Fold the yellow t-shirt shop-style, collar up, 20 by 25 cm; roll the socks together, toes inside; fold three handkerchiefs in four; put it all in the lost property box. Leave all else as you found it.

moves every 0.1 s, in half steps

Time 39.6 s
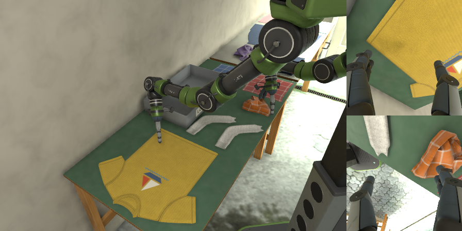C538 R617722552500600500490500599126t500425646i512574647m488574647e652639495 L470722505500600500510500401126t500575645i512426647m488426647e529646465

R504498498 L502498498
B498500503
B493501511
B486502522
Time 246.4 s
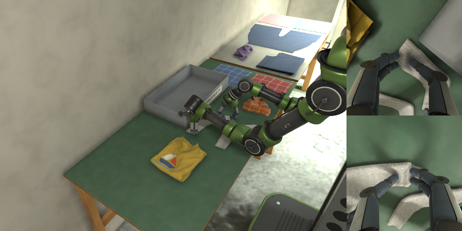C538 R566746554500600500600500495022t500480645i512519646m488518646e661707518 L516746530500600500511500599020t500519646i512482646m488482647e578696453

Rt500504500i500496500m500496500 Lt500494500m500506500
Rt500504500i500496500m500496500 Lt500494500i500504500m500506500
Rt500504500i500496500m500496500 Lt500494500i500504500m500506500
R502504498t500504500i500496500m500496500 Lt500494500i500504501m500506500
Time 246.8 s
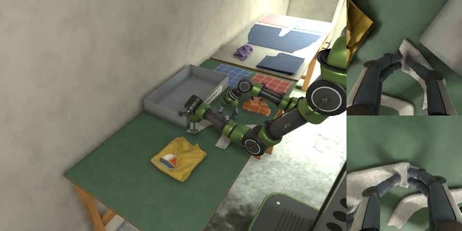C538 R566746554500600500600500495015t500483645i512515646m488515646e661707518 L516746530500600500511500599009t500512646i512486646m488488647e578696453

Rt500504500i500496500m500496500 Lt500494500i500504501m500506500
Rt500504500i500496500m500496500 Lt500494500i500505500m500506500
Rt500504500i500496500m500496500 Lt500494500i500506500m500506500
Rt500505500i500496500m500496500 Lt500498499i500506499m500507499
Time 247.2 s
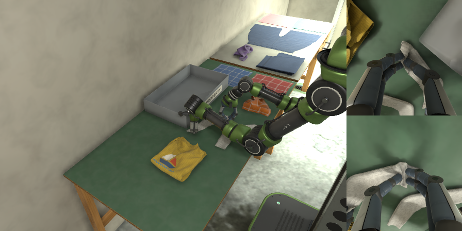C538 R566746554499600500600501495006t500487645i512511646m488510646e661707518 L516746530500600500511500599000t500507647i512491647m488493648e578696453

Ri500496500m500496500 L502504498i500506500
R502504500t500505500i500496500m500496500 Li500507499m500507498
Rt500505500i500496500m500495500 Li500507499m500504498
Rt500501500i500496500m500495500 Lt500491496i500506497m500508496
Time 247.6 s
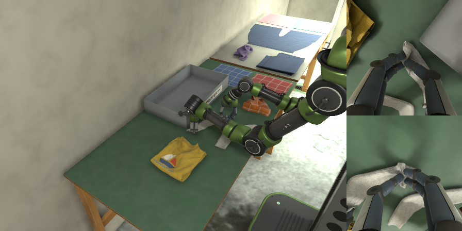C538 R566746554499600500600501495000t500491646i512507646m488506647e661707518 L516746530500600500511500599000t500509647i512494648m488495648e578696453

R504504499i500495500m500495500 Lt500480490i500514493m500517492
Ri500495500m500495499 Lt500471482i500521487m500524486
Rt500502499i500499499m500498499 Lt500469480i500523487m500526485
Rt500513494i500492495m500490495 Li500522487
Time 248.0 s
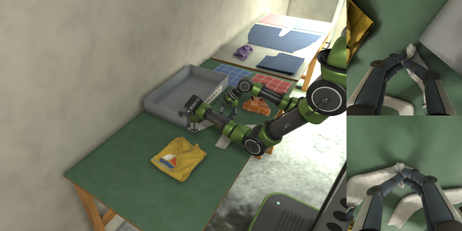C538 R566746554500600500600500495000t500490646i512504647m488504647e661707518 L516746530500600500511500599000t500507645i512496646m488496648e578696453

Rt500524487i500484491m500482490
Rt500531481i500478487m500477486
Rt500529482
hold
Ri500479488
hold
R504498499 L502498498
R504484499 L502484498
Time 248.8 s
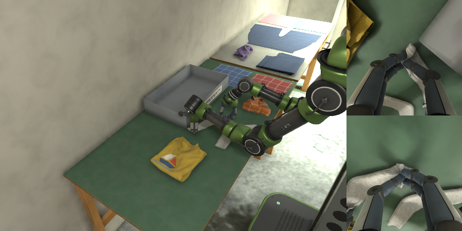C538 R566746554500600500600500495000t500493645i512503646m488502646e661707518 L516746530500600500511500599000t500507645i512496646m488496648e578696453

R506468497 L503466496
R507454495 L507452493
R511448493 L511448491
R513450492 L515452488
